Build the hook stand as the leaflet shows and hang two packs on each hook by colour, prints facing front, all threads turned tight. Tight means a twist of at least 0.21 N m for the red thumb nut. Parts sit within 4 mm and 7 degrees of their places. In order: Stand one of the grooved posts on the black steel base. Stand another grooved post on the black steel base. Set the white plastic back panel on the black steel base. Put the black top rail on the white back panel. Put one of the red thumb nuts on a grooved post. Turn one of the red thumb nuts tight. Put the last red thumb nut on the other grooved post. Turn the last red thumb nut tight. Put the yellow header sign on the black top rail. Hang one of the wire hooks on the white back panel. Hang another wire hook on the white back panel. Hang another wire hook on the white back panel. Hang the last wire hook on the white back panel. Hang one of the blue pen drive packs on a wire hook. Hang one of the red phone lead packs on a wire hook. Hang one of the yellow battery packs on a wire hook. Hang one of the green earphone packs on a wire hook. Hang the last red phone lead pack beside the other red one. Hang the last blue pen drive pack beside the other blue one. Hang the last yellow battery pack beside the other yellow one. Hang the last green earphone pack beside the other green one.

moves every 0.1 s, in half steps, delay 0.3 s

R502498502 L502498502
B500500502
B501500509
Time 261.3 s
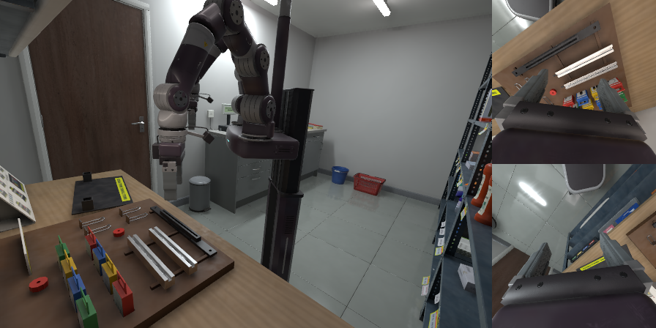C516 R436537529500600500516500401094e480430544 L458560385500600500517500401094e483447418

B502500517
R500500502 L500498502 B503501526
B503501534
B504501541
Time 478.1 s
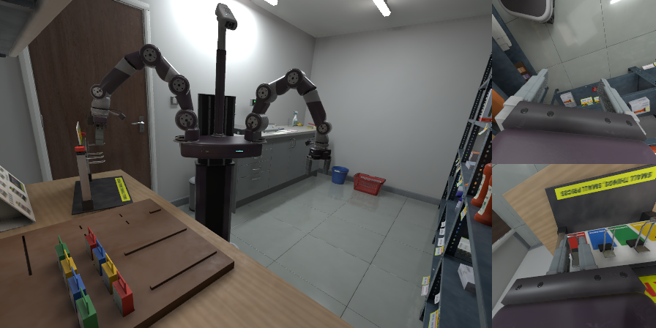C516 R335560501490599492557500418021e392460520 L596583517500600500595500532094e559471536

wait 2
R500498500
R497500497
R493500495
R492500494498500502500
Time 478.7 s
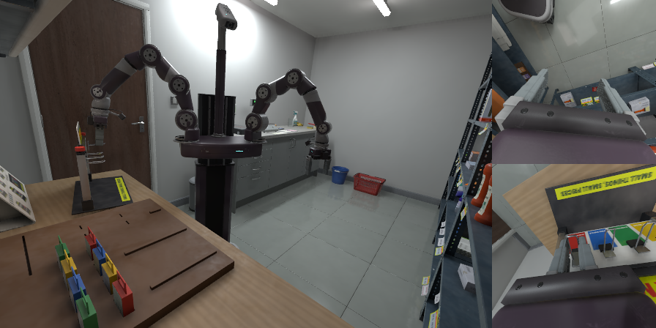C516 R335560501490599492557500418021e392460520 L596583517500600500595500532094e559471536

R492500494
R492500494
R492500494
R495504495
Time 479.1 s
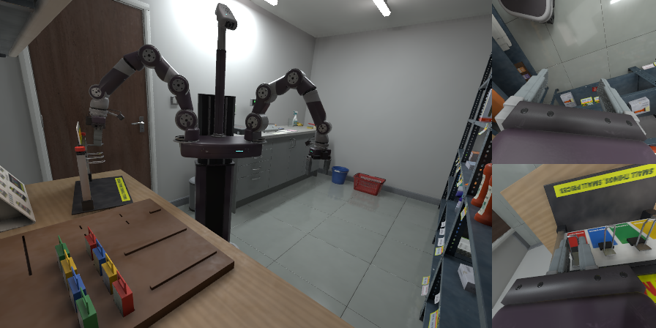C516 R334560500489599492557500418021e391461520 L596583517500600500595500532094e559471536

R498508498
R500510502
R500510502
R500510500
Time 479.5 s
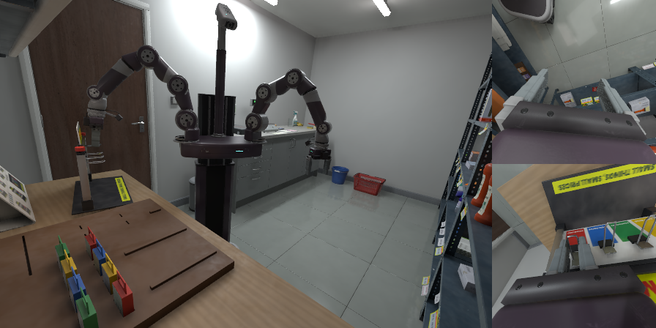C516 R332561499489599492557500418021e390462519 L596583517500600500595500532094e559471536

R500508500
R500508502
R500510502
R500510500
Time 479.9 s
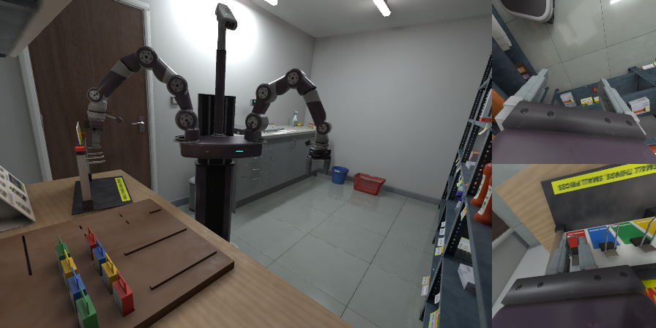C516 R332564499489599492557500418021e388463518 L596583517500600500595500532094e559471536

R500508500
R502506500
R500498500
R500498500
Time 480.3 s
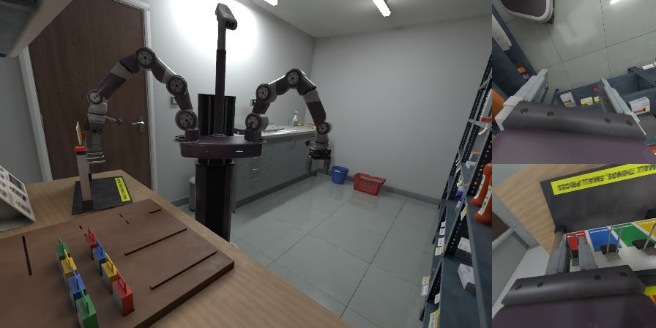C516 R332566499489599492557500418021e387464518 L596583517500600500595500532094e559471536

hold
hold
hold
hold
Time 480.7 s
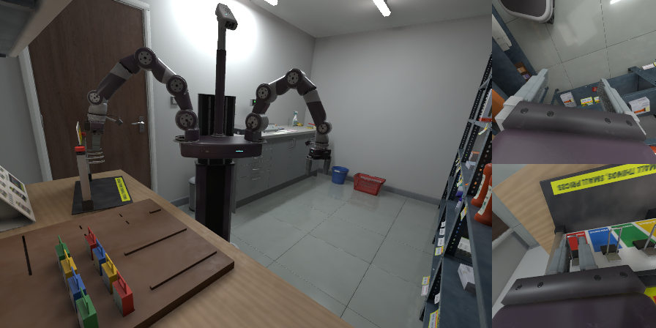C516 R332566499489599492557500418021e387464518 L596583517500600500595500532094e559471536

R502498502500500500513
hold
hold
R500500500
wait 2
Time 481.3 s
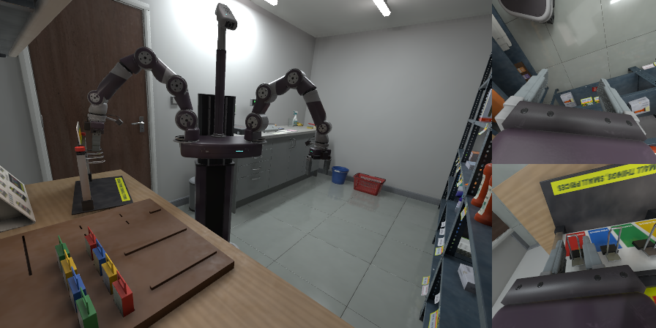C516 R332566499489599492557500418034e387464518 L596583517500600500595500532094e559471536

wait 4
R502500500
hold
hold
R515476511
R533454517
R552448503500498500500
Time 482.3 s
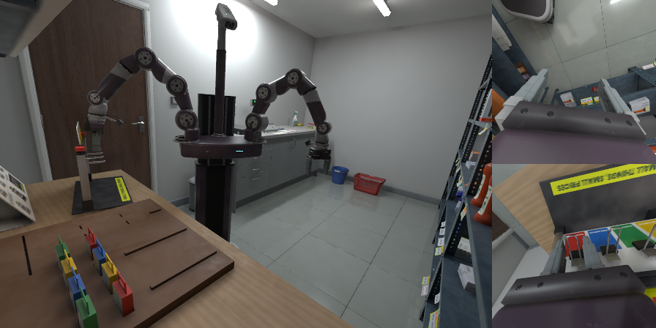C516 R332566498489599492557500418034e387464518 L596583517500600500595500532094e559471536

R567452479500494498525
R572462445501490496500
R569474417505486493500
R575488407506484490500
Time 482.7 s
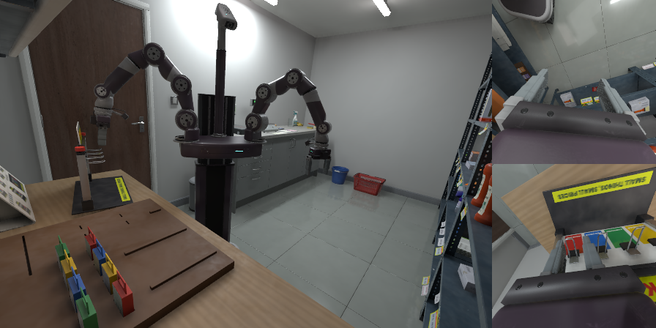C516 R343556499489599491559500419042e400457521 L596583517500600500595500532094e559471536

R581500412506484488500
R586508417507484486500
R589516420505484487500
R591526422503484487500
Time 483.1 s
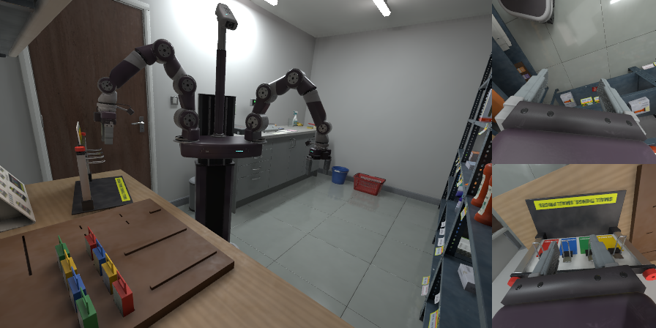C516 R360553480495600496567500426059e407455515 L596583516500600500595500532094e559471536

R591532424502486489500
R588536427498486492500
R586542427493486495500
R582546426490486500500
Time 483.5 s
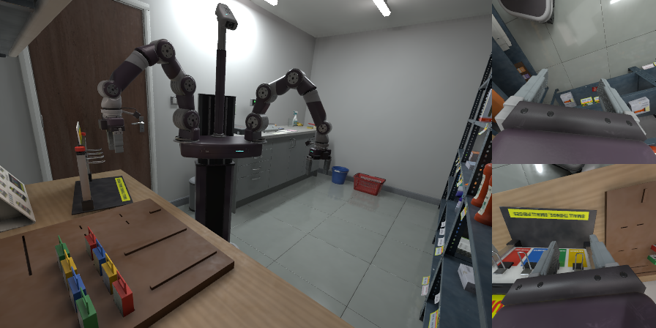C516 R379559464503600500575498434059e409457505 L596583516500600500595500532094e559471536

R579548425487486505500
R577550421481488508500
R572552420476488514500
R566552419474488520500
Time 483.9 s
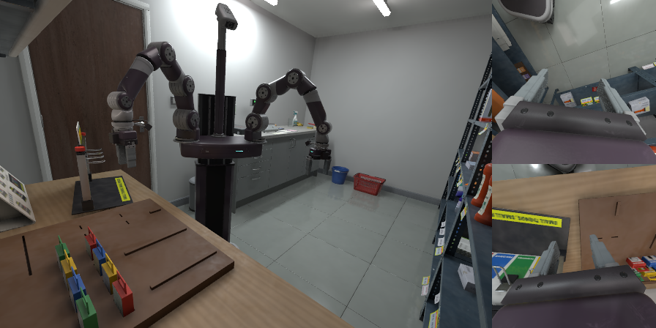C516 R397569447502600496582496443059e413462494 L596583516500600500595500532094e559471536

R560550421472488521500
R551538435475490518500
R539526454480492513500
R519512477487494507500
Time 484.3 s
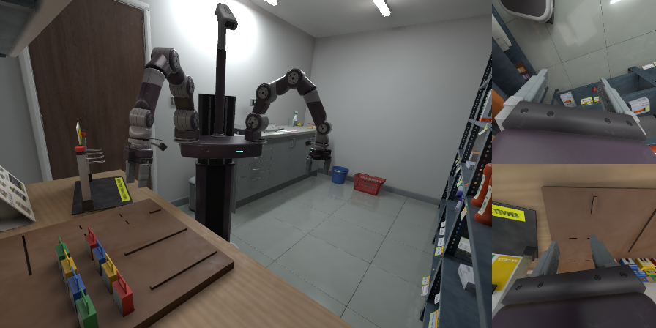C516 R410579432490598482586499449059e420468486 L596583516500600500595500532094e559471536

hold
R500498500
R500498498498500498500
hold
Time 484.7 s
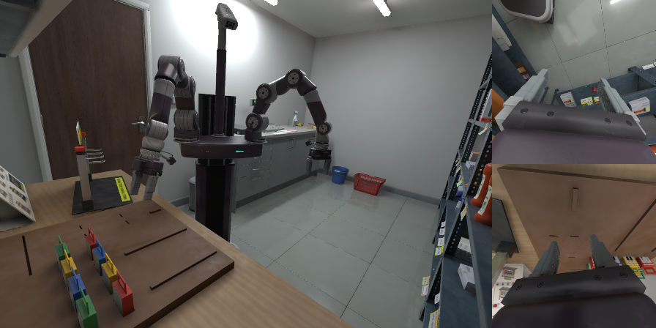C516 R416584424483594470589501454059e427475482 L596583517500600500595500532094e559471537

hold
hold
hold
R497500503
hold
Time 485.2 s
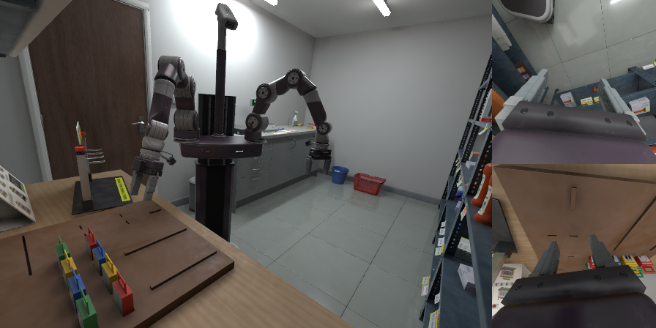C516 R416584423484594469589500454059e427475482 L596583516500600500595500532094e559471536

R498498502
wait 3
B502501499
B509505495
B519510490
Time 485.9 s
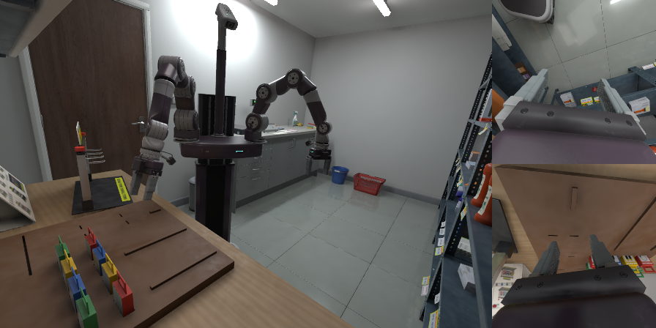C516 R416584423484594469589500454059e427475482 L596583516500600500595500532094e559471536

R503500497 B529516485
B537520480
B545524476
B551527473
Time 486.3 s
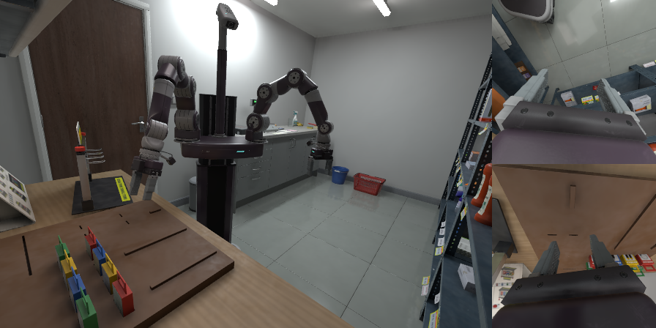C516 R416584422484594469588500452059e429475479 L598583512500600500595500530094e562471532

B554528472
B557529470
B557530470
B556529470
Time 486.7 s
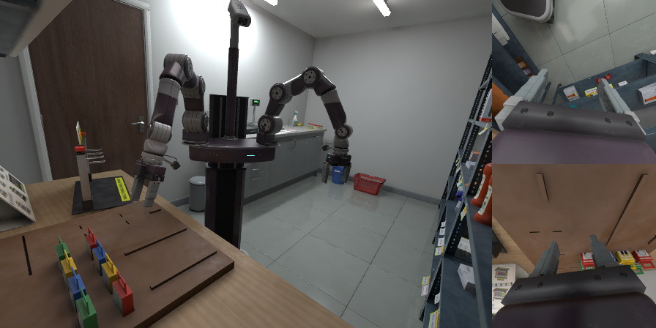C516 R423584410481594470584500446059e439475467 L611583487500600500597500523094e575471510

B552527472
B547525475
B540522479
B532517483
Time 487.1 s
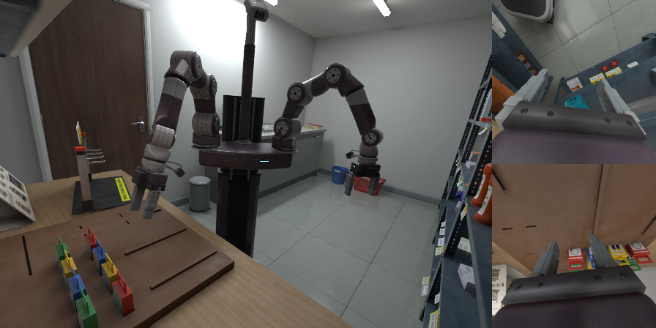C516 R430584392478594473578500438059e452475446 L625584450500600500599500513094e593471473

B522511488
B512506494
hold
hold
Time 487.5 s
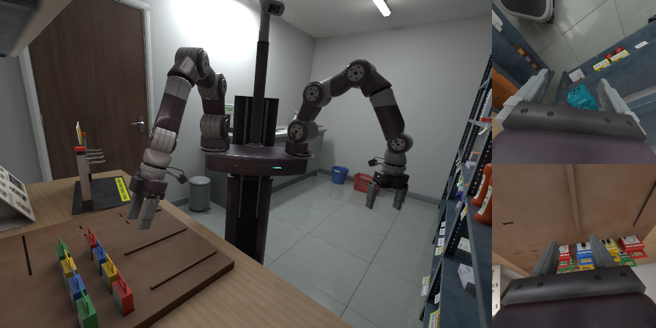C516 R433584383476594474575500434059e457475438 L631584429500600501600500508094e599471458

hold
hold
hold
R490498484
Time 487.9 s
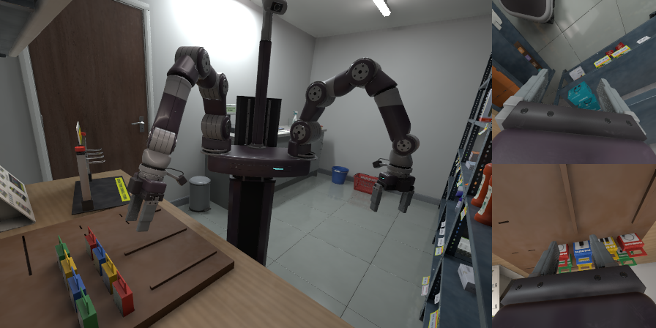C516 R433584381476594474574500433059e458475435 L631583426500600500600500507094e600471454

R476496468
R467498454
R465498446
R469498454
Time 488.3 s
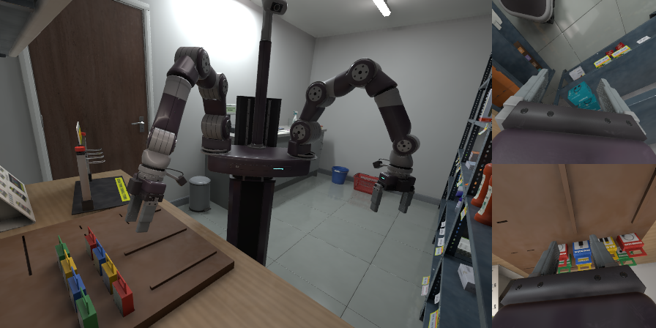C516 R433584379476594474574500433059e458475434 L631584425500600500600500507094e600471454

R478496466498502500500
R488496484
hold
hold
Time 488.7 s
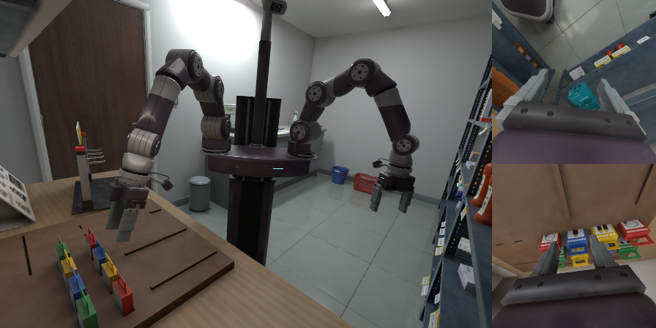C516 R425584368477594475574500433059e453480426 L631583425500600500600500507094e600471454

hold
hold
hold
hold
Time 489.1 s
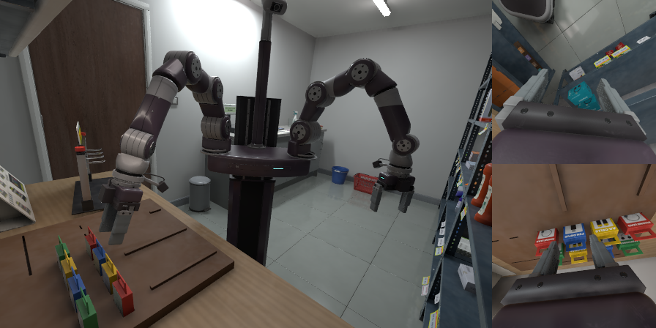C516 R425584366476594474574500432059e453480426 L631583425500600500600500507094e600471454

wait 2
R495518495
R490538490
R487542489
R490538490500498502500
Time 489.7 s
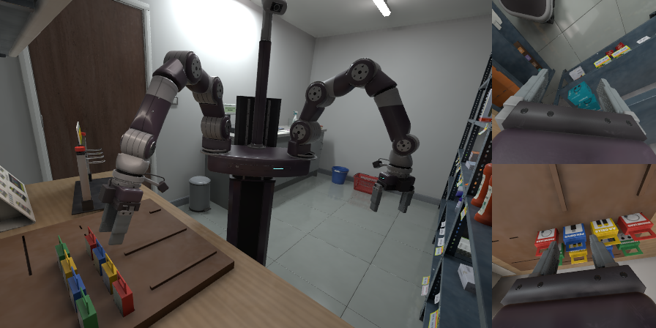C516 R424585366476594474574500432059e453481425 L631583425500600500600500507094e600471454

R490532492
R492528494
R495514497
R498504500
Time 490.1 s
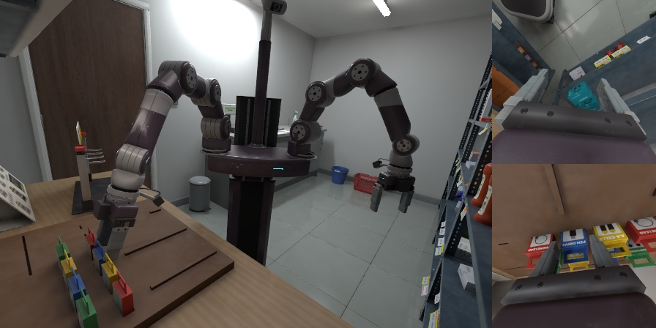C516 R422594363476594475574501433059e451489421 L631583425500600500600500507094e600471454

hold
R498498502500500500488
hold
hold
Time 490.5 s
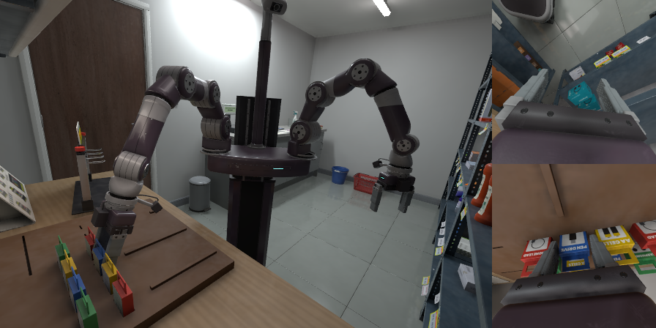C516 R421597362476594475574501433059e450491420 L631583425500600500600500507094e600471454

hold
R500498500498500500495
hold
hold
R500476502
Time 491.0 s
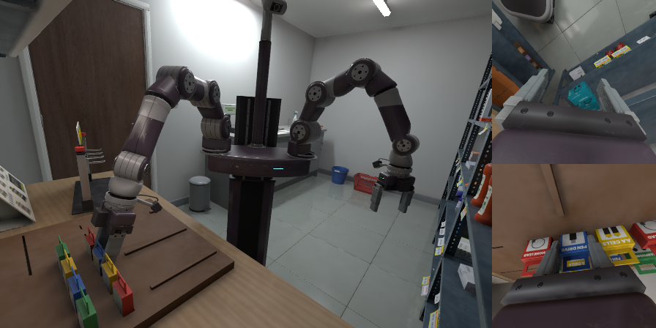C516 R421597362476594474574501433051e450491420 L631583425500600500600500507094e600471454

R501450504
R501428506502502498500
R507416511507502494500
R526414535526506480500
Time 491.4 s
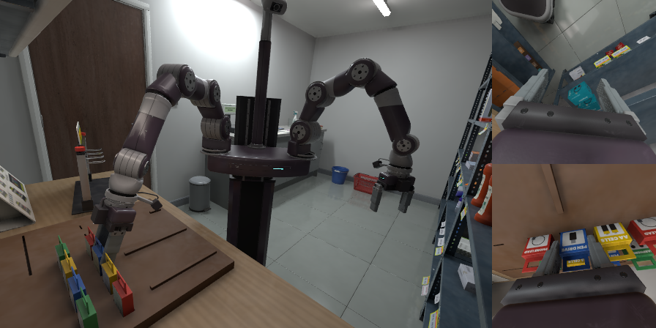C516 R421593362476593474574500433051e450490420 L631583425500600500600500507094e600471454

R549418565541510464500
R556424592541510462500
R542438614534510470500
R522450626525510482500
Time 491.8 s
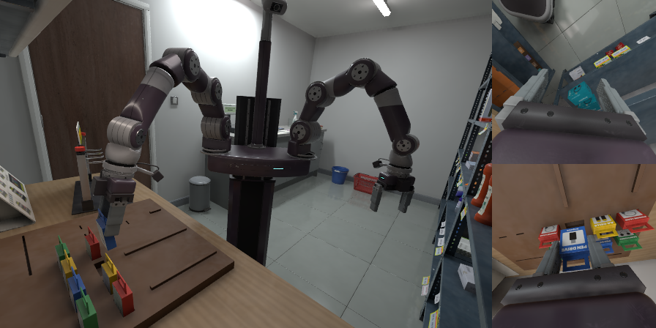C516 R425575368484598486572502430051e452478426 L631583425500600500600500507094e600471454

R507462630515508493500
R493472631508508500500
R480480628501508504500
R467486626495506507500
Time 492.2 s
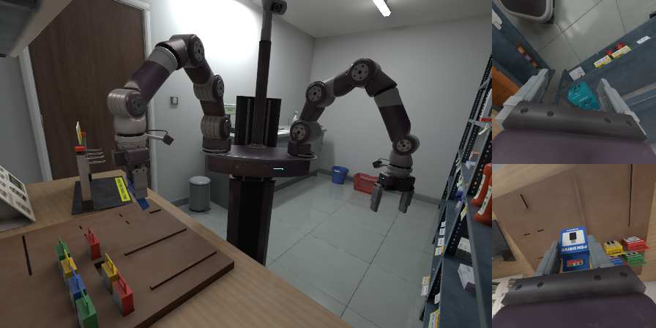C516 R433562396502600507566504425051e454464442 L631583425500600500600500507094e600471454

R459492626494504512500
R450496622493504514500
R443500618491504514500
R436506615491504514500e505484550 Le500502500
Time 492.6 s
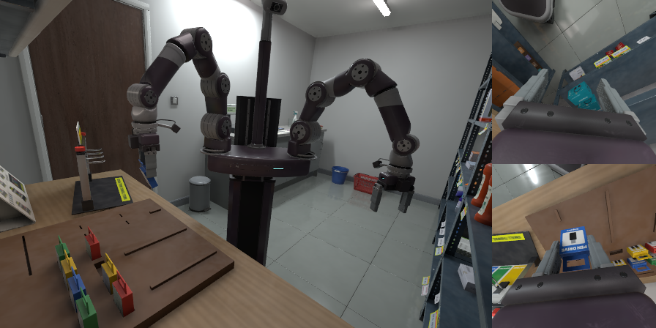C516 R426560423497600503563504422051e457455461 L631583425500600500600500507094e600471454

R431508612491504514500
R423510605491504514500
R417514605489504515500
R412516600491504514500
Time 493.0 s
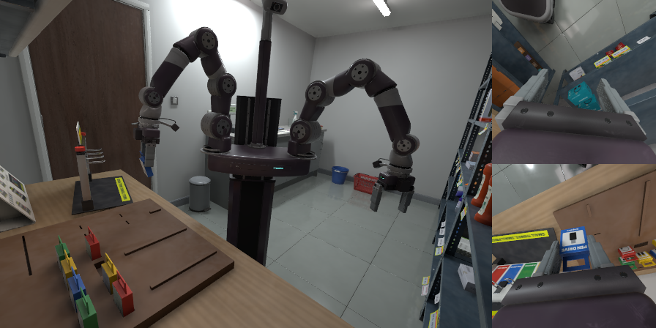C516 R412561447488599494560502420051e458452473 L631583425500600500600500507094e600471454

R407520597493502514500e437518529 Le500502500
R403522590494502512500
R398524585494502512500
R397526579496502509500
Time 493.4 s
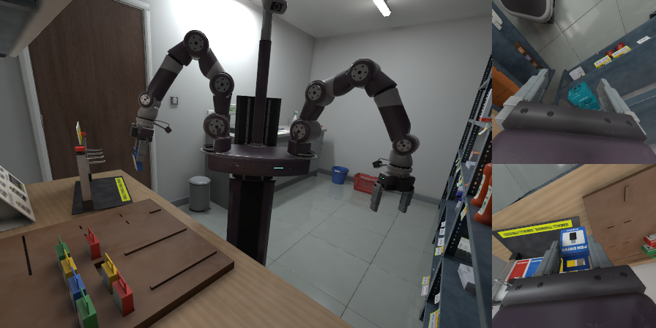C516 R393564467479596484559500419051e448455480 L631583425500600500600500507094e600471454

R394528573495502507500
R394528565497502507500
R399524554499502506500
R417516525
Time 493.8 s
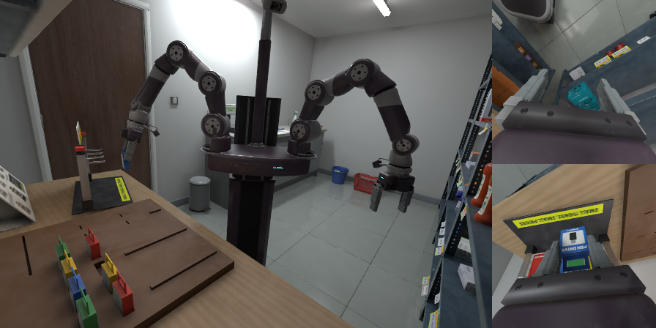C516 R373569482474595480558499419051e435462486 L631583426500600500600500507094e600471454

R442506499
R471500490
hold
R500498500
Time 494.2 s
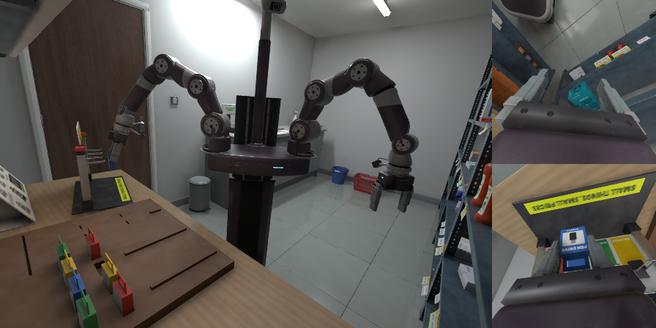C516 R353574491472594480558499418051e420473492 L631583426500600500600500507094e600471454

hold
hold
hold
hold
